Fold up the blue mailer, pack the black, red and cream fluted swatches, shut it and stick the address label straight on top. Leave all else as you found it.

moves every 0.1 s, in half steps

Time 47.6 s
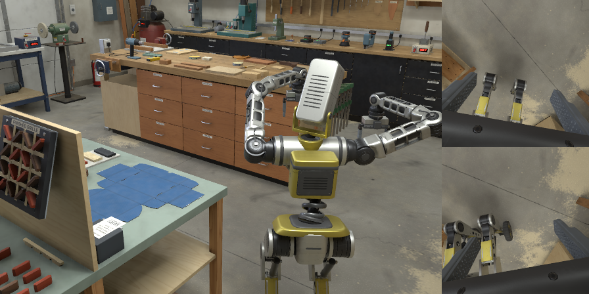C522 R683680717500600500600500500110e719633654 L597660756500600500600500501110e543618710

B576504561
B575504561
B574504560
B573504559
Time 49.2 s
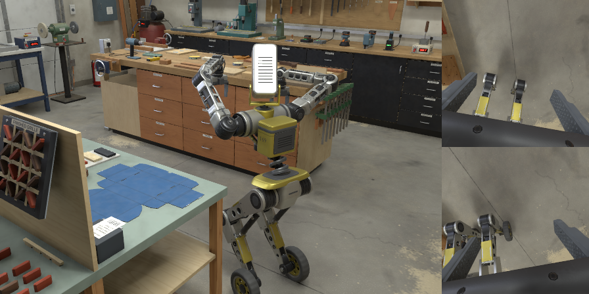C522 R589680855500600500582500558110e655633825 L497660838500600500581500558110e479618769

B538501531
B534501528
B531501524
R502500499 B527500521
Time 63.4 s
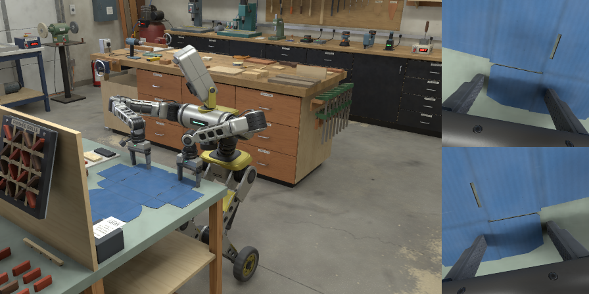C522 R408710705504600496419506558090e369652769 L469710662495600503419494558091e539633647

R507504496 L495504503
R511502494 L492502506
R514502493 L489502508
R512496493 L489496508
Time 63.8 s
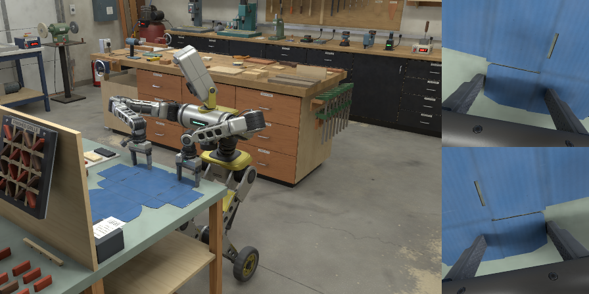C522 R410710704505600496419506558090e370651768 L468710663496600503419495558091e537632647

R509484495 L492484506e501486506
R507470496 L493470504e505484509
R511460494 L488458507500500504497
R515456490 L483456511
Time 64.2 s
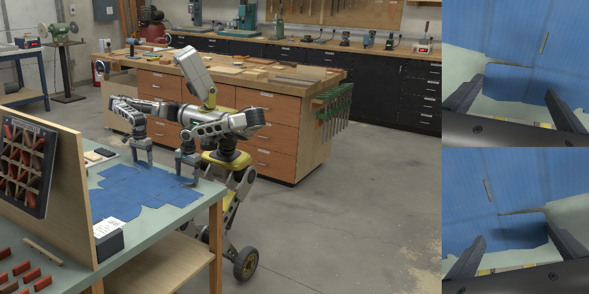C522 R411704704505600496419506558091e370649768 L467704663495600503419494558090e538630649

R521456484 L479456516501500502500
R514468488495500494500 L485468510505500506500
R493492504486500482500 L506492495515500519500
R477514517478500471500 L524514481520500530500
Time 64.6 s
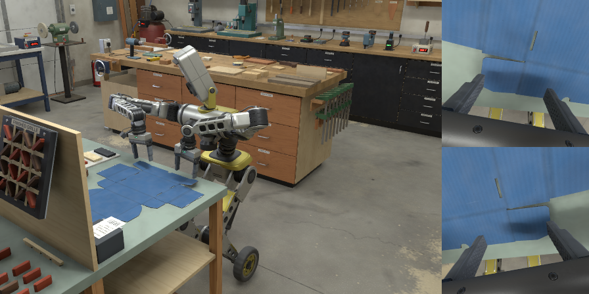C522 R411700703513599490420516558090e370648769 L466700664487599509420484557089e541630649

R475530517476500467500 L526532482524500533500
R485532510476500467500e492546583 L515532490524500533500
R499516498476500467500e499530566 L500516500524500533500
R510490493480500470500 L490490507519500528500
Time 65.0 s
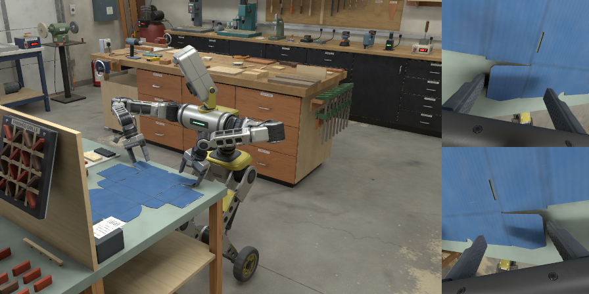C522 R409704705535590474427544553090e368658787 L469704662464590526427456552089e558644648

R513470491488500481500 L487470509512500519500e517506507
R517458489 L483458511
R524454485499500498500 L477454517
R531458477499498498490 L469460523501500502491
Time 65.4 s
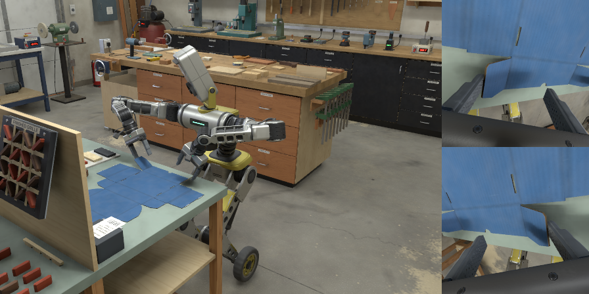C522 R413696702541586470430550551088e368657787 L464696665459587529430450551089e559643649

R542470469 L458470531504500503500
R548486466496500497476 L452484534505500504475
R544500468495500494500 L454502533505500506500
R538516473494500492480 L462518527504500507480
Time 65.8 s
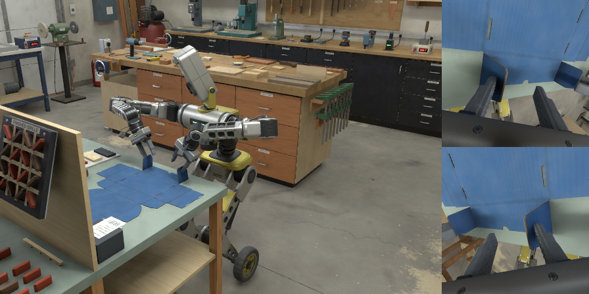C522 R423693695543585468431553549042e368655778 L455694672457585531431447549042e551639647

R533534476496500493500 L467534524503500505500e468500490
R528546481497500495492 L473544521503500505492e470504491
R520546487495500496500 L481546515503500505500e477512492
R511540492 L489540508e485516492
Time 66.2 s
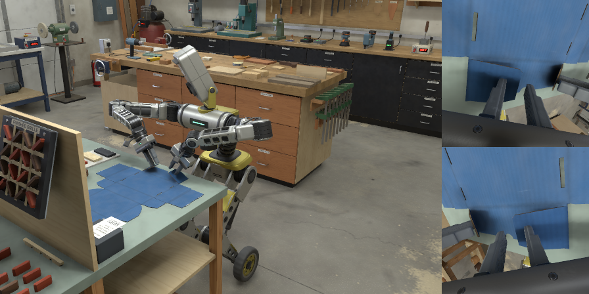C522 R428702692546582466433557547028e368658774 L450702676454582533433443548028e545640645

R506530495 L493528504501500502500e488510495
R508504494500500500505 L491504505500500500505e488496499
R515456490504500503500 L485456510498500496500e483472507
R505428475506500508521 L474428498494500492523e470458511
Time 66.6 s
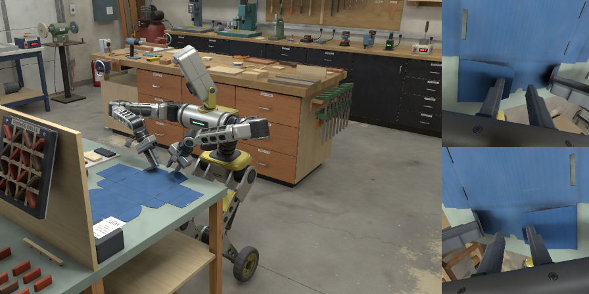C522 R430698690545583467432556548047e368658771 L447698677455583532432445549048e542639645

R471444450511500517500 L462446457490500485500e450464508
R436478430516500521517 L456478417486500478517e434480503
R414498426517500523500 L456498394483500477500e427490502
R402508434517500523508 L468510388483500477508e431498502
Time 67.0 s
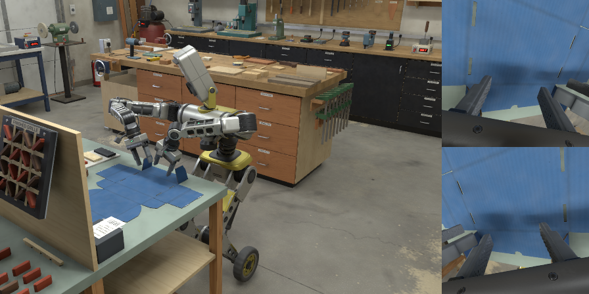C522 R416694676532592477425539553078e373651757 L439694660468592523425461554078e529634646

R394518449515500524500 L486520383483500477500e442506501
R386524460515500524506 L499524378482500478506e451510501
R383526467515502524500 L507526379482500478500e451516501
R382526469515502524506 L508526378484500479506e446520504
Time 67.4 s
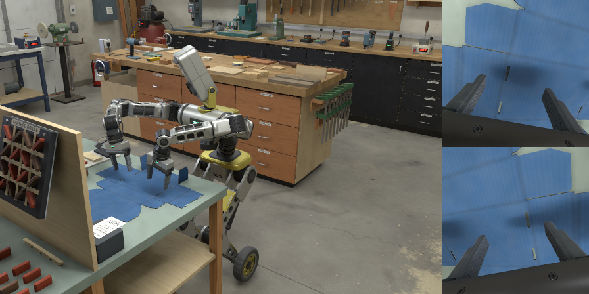C522 R393698667516598488421520557090e377649747 L438699635484598512421480558090e518636646

R382526469514500522500 L508526378484500479500
R398522474512500519500 L507522397485500481500
R443514487507500512500 L504514444
R482504496
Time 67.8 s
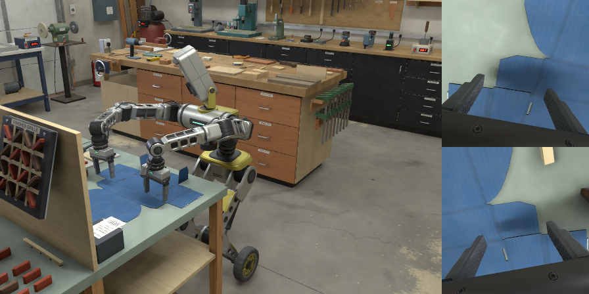C522 R376702663506600495419508558090e383651737 L439702618495600505419493559090e506641648

hold
hold
hold
R501524497 L492522502
R503544494 L487542505
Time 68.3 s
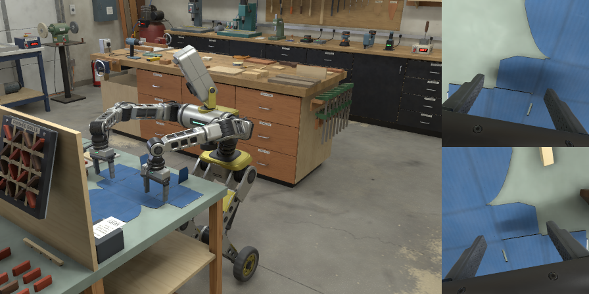C522 R376703663505600495419507558090e383651737 L439704618494600504419493559090e506642648

R503546494 L487546505
R503528496 L493528504
R505514497 L496514505
R508504494 L491504505
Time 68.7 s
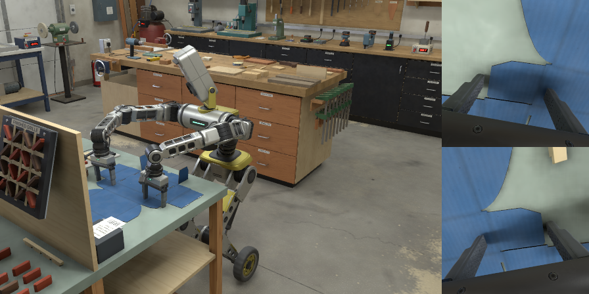C522 R377710662505600495419507558090e383655736 L437710619495600504419493558090e504645647

R510500493 L490504507
R508498494 L489500508
R504488495 L490490507
R504474495 L492476506501500502500
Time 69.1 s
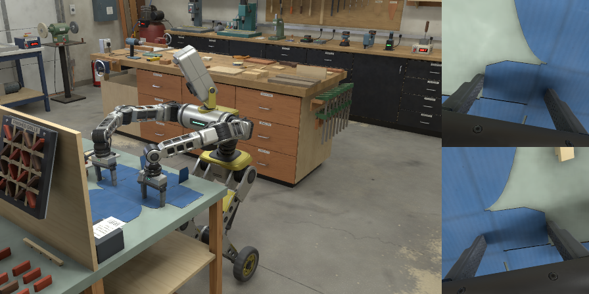C522 R378710661505600495419507559091e384654735 L436710620495600504419494558091e503645648

R510460493 L490460507
R515456490 L486454512
R520458487 L481456515
R520464487498500496500 L481464515502500504500
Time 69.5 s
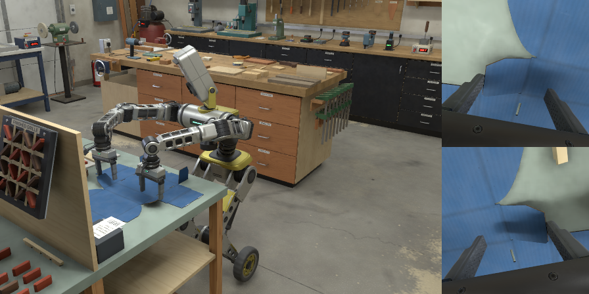C522 R380701660505600495419506559091e386651734 L434701621495600504419494558091e502642650

R502484499490500485500 L500484500510500515500
R479506516482500474500 L523508483517500525500
R470528520477500469500 L529528478523500531500
R480536513476500467500 L519534488524502533500e562536472
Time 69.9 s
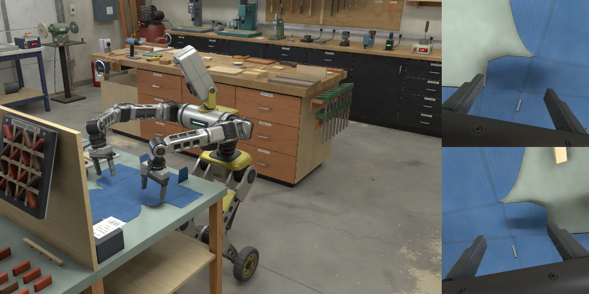C522 R378701662520597485422525557090e380654741 L436702619480597514421476557090e511645645

R495522503476500467500 L505522497525500534500
R507498496477500469500 L493498504523500531500
R513474491484500479500e493502513 L487474509516500521500
R517460489494500489500 L484460513507500510500
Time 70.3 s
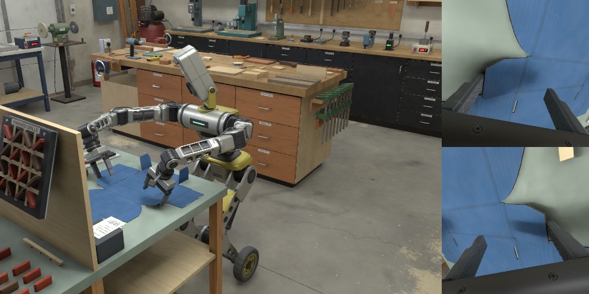C522 R378702661539587471429549551090e376660747 L436702619461587529429452551090e518650642

R523452483 L480454517
R530456480499498498490 L472456519501500502490
R538468473 L460466528
R548480466496500497476 L452480534502500504476
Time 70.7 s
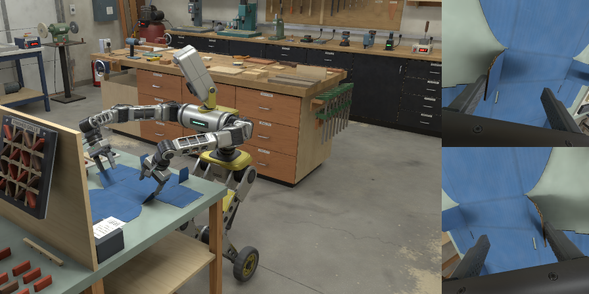C522 R384693657541586470430551550080e379656743 L430694624459586530430450551080e515647644

R546496467495500496500 L454496533503500505500
R539512471496500493480 L460512528505500506480
R533530476496500493500 L464530526505500506500
R529542478495500496492 L471544522505500504492
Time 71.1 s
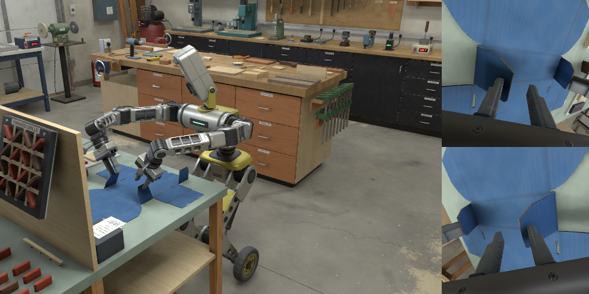C522 R393695651544584468432555549036e381658739 L421695630456584532432445549036e510649644

R521548484495500496500 L477548517503500505500e490520498
R514542488 L485542510503500505500
R508532494 L492532506
R508516494500500500506 L496516505500500500506
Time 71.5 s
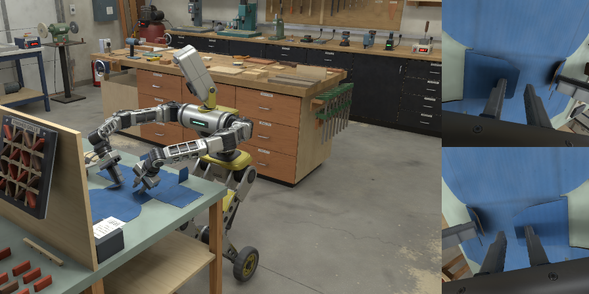C522 R396704648546582466433557548028e381662738 L417704633453582534434442548028e508653644

R513470491503500501500 L489470508498500496500
R522430495505500506520 L487430518495500494520
R536434531509500513500 L515434542489500488500
R544470574513500520518 L556470563485500481518e549434503
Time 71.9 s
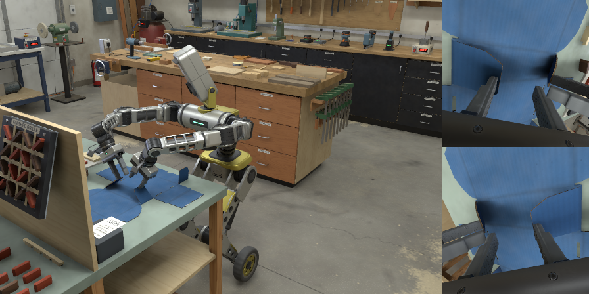C522 R401694649542585469431552550054e382656738 L417695638458585530431448550054e508646646

R529498602517502523500e463460571 L588496560483500475500e569436502
R507510612519500524506 L604506543482500474506e570446504
R467518605519500524500 L609516501484500474500e569466502
R429524594518500522506 L611524462486500478506e565486500
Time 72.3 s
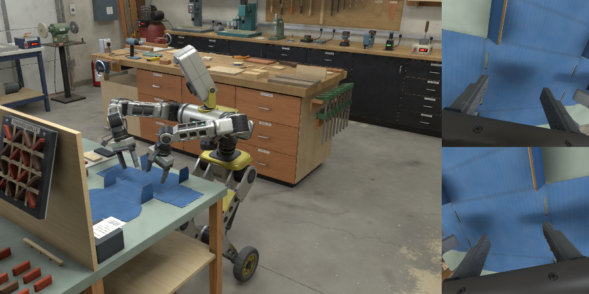C522 R403695671526594480423533555078e375649753 L437695646474595518423468556078e523635646

R410526586517500520500 L612528441486500478500e563496499
R407526585515500519506 L610526438486500478506e561500500
R407526585515500519500 L608524439486500478500e557502502
R411524581515500519500 L604522441487500480500e557518497
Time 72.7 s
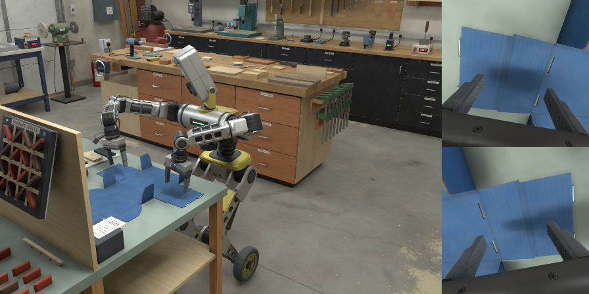C522 R383701689512599491420515558090e370650766 L461701633488599508420486558090e536635646

R441514551512498514500 L568514462491502487500e538520496
R477506521 L526506484e514512497
R496502502501500502500 L501502497499500498500
hold
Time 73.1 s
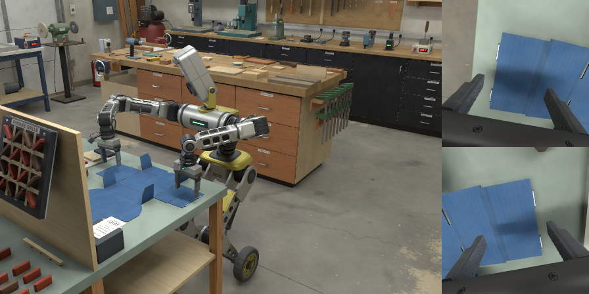C522 R376703696505600495419507558090e370650771 L469703628494600504419493559090e541637646

R502502499 L500502500
R504518498 L500518504
R505536497 L497536508
R505540497 L497540506
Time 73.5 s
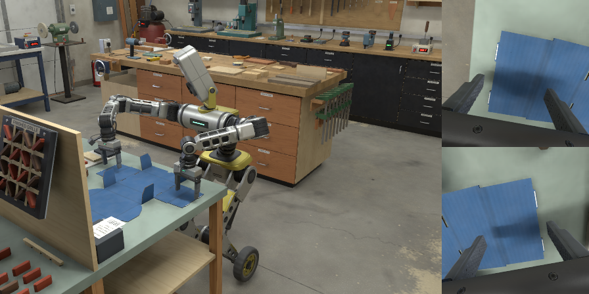C522 R376706696505600495419507558090e369651770 L469707629494600504419493558090e541639645

R504530498 L497530504
R505516497 L496516505
R508504494 L492506506
R510502493 L489502508
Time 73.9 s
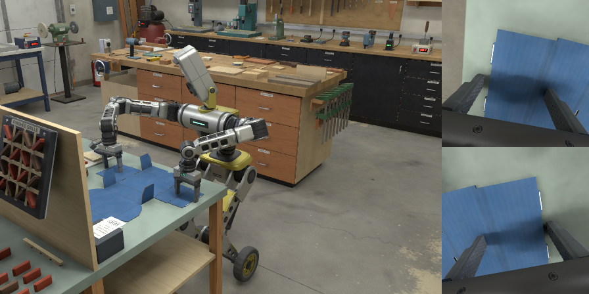C522 R377710695505600495419507558090e369653770 L469710629495600504419494559090e540640644

R510500493 L489500508
R508488494495500491500 L490488507504500507500
R506472495490500485500 L495472503509500513500
R509454495484498479500 L492454506516500521500
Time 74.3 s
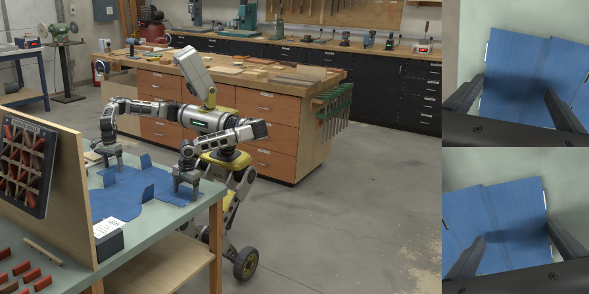C522 R378708694509599493420512558091e369653770 L467708630491599506419489558091e541640644

R511446492480498474500 L489446508518500526500
R519442488479500473500 L481442512520500530500
R525444483479500473500 L475442517520500530500e525502505
R533452476 L467454524
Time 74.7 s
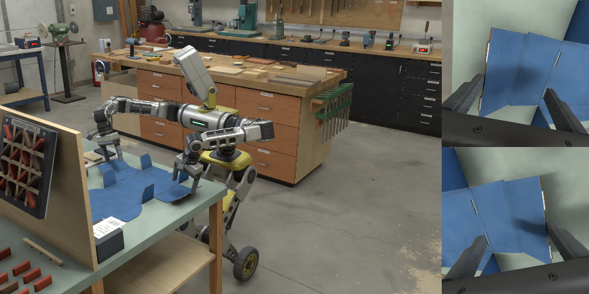C522 R381696693526595480423532556091e369653775 L465696632474595519423468555091e548641645

R540466472498498496500 L461466529502500504500
R546482467507498510500e512470453 L454482533494500489500
R544494468514500518500 L454494533488500481500
R525490483515500519500 L474490518487502480500
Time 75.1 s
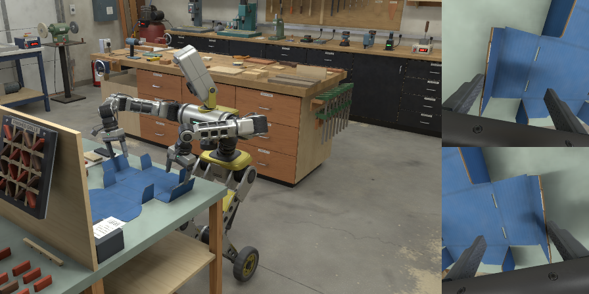C522 R388691687520597485421525557091e371647767 L457691638480597514421475556090e538635646

R503480501512502514503 L496480502489500483503
R507478512505526506500 L490482507492500489500
R527488517499552498500 L466496525494500492503
R538498521497566495500 L449508536494500492500e440482511
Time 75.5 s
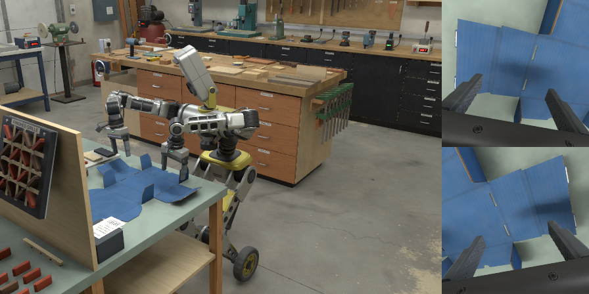C522 R392688689512598487432517571094e372643766 L453689640490599508419487558094e530631648

R538498521496568493505 L446510540495500494500e437482513
R540496520496570493500 L448508539495500494500
R540498520496570493503e502480526 L447510537495500494505
R540498520497570495500 L449512536494500492500
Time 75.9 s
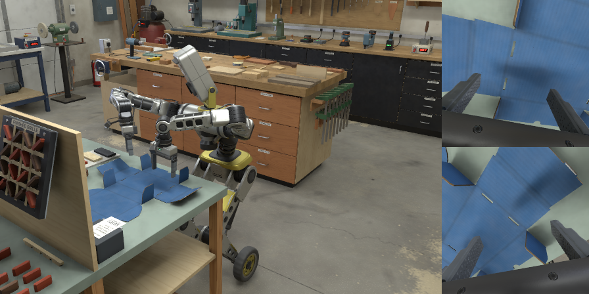C522 R400687693508597479476522594102e372640772 L442691648495600503419494558099e516628651

R538498521497568495503 L452516537495500494500
R538498521496568493500 L459526530497500495500
R539502522496570493503 L467534524498500496500
R537512523496570493500 L477542517
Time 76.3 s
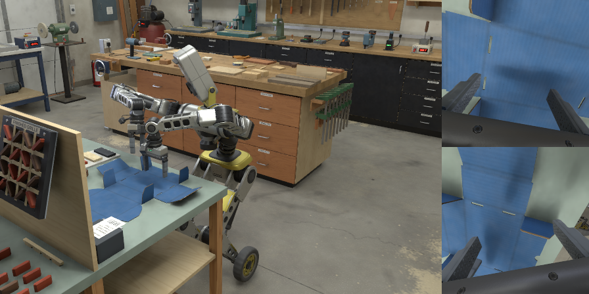C522 R408687697500597474525525593108e373637775 L433696655500600501419499558099e505629654

R536528522498566492500e511480492 L483546511
R525554514500546496500 L488548507500500500500
R512574505499524498500 L489546506e483514502
R504558503 L495532503
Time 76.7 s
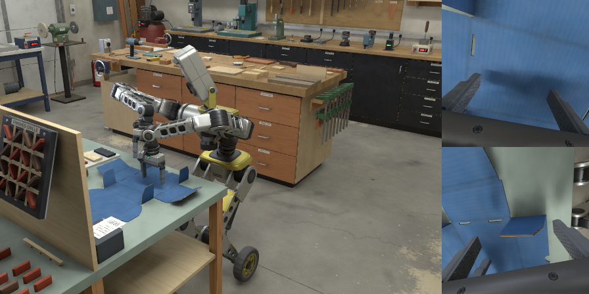C522 R414697700494596474556525579108e374636772 L430706657500600500419500558099e500633654

hold
hold
hold
hold
hold
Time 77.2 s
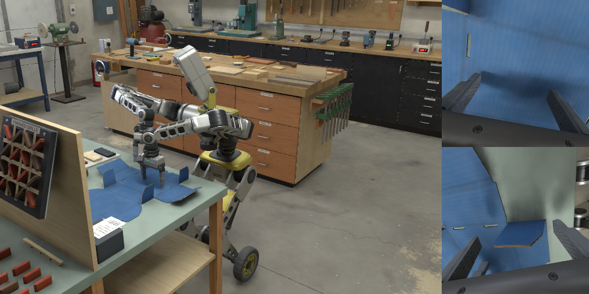C522 R414700701494596474556525579108e373637772 L430707657500600500419500558099e500634654

R495500496 L498512501
R494500492 L498526501
R493502490 L502534504
R492498489 L505532506
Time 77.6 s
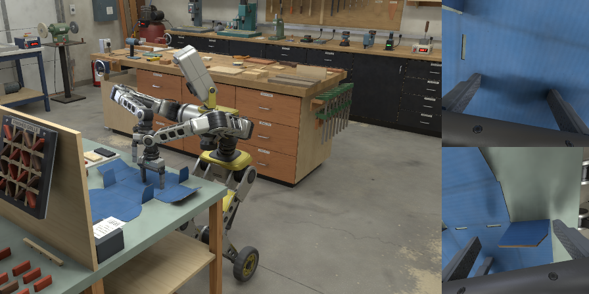C522 R413700699494596474556525579108e373637771 L430710657499600499419500558099e499635653

R489482483 L505528506
R485468476 L505530506
R479458468
R470456459
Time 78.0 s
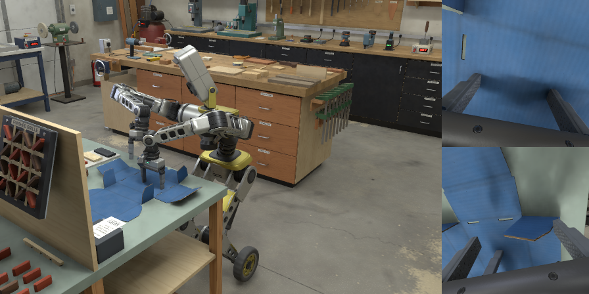C522 R409693695494596474556524579108e374636770 L430710657499600499419500558099e499635653

R462460450
R458470441
R455486436e509496466
R455500436e508502464
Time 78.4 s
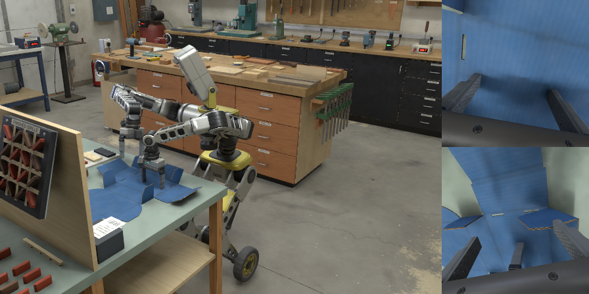C522 R401688683495597475556524579108e376635764 L430710657499600499419500558099e499635653

R460512444e507506467
R466522452
R474526464
R482522474
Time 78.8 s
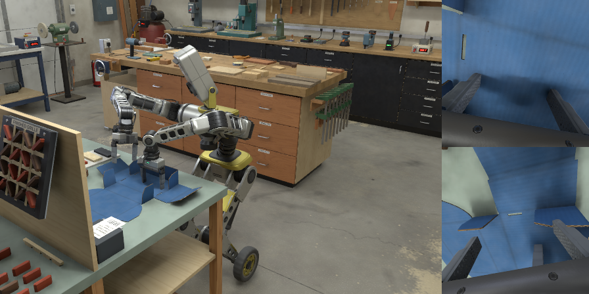C522 R396691675495597474557524579107e377637758 L430710657499600499419500558099e499635653

R480488474500500500500
R474458468502500499500
R466464457510502493500
R463484452520500487500
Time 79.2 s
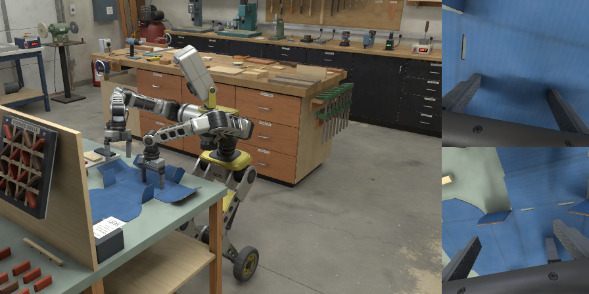C522 R390685668499598480558517580108e379636752 L430710657499600499419500558099e499635653

R461504451525500483500
R465528455524500481500
R470552464521500484500
R483572480511500492500
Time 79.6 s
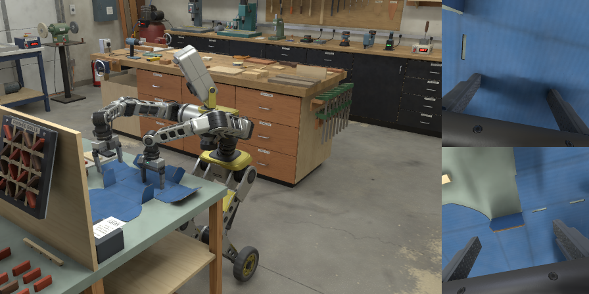C522 R384692660511599497558496581108e389643733 L430710657499600499419500558099e499635653

R493574495
R496550502500502500500
hold
hold
